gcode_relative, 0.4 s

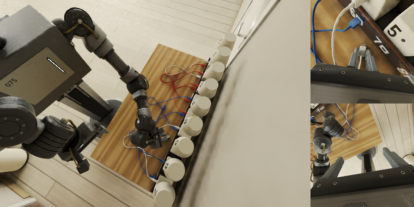R 456 -31 1210, 0 0 -100, 0 -100 0, 110. L 618 194 867, 35 50 -79, 82 -57 0, 19. Camera 668 110 1728, -26 23 -94, 74 67 -4

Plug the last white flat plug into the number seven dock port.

T2 G91 G1 X0.0 Y-0.1 Z9.0 A0.0 B0.0 C0.0 S0.0
